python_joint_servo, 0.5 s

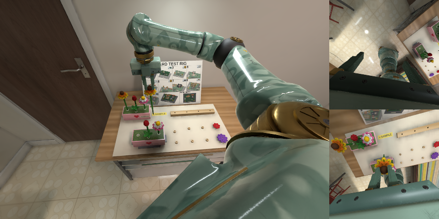R joints 96 51 -80 97 138 -128 129, 484 -281 301, -3 -2 -100, -59 -81 3, 20. L joints 137 36 -110 94 -95 115 -165, 455 190 445, 0 0 -100, 0 -100 0, 110. Torso joints 369. Base. Camera 116 -52 606, 52 -45 -73, -65 -76 0
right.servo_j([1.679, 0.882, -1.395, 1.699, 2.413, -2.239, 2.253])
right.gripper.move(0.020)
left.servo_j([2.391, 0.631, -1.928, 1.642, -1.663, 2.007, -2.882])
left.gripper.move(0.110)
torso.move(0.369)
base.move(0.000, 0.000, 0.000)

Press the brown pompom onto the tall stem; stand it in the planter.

right.servo_j([1.704, 0.684, -1.465, 1.794, 2.362, -2.105, 2.468])
right.gripper.move(0.000)
